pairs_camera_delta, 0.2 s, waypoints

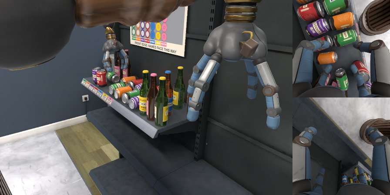R 188 11 510, -1 92 38, -57 -32 76, 195, tips 0 -110 179, 109 0 179, 0 109 179, -109 0 179. L -189 -190 1388, 17 97 17, -44 23 -87, 107, tips 0 63 179, 64 0 179, 0 -63 179, -63 0 179. Base. Camera 502, 1 -92 -38

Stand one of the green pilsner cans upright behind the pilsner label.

R: position x=+0 y=+0 z=+0 rotation rx=+0.0 ry=+0.0 rz=-0.1 | L: position x=+2 y=+45 z=-18 rotation rx=-4.6 ry=-12.1 rz=-3.6 grip=+1 thumb thumb_x=+0 thumb_y=+0 thumb_z=+0 index index_x=+0 index_y=+0 index_z=+0 middle middle_x=+0 middle_y=+0 middle_z=+0 ring ring_x=+0 ring_y=+0 ring_z=+0 | base forward=+0 left=+0 turn_left=+0.0
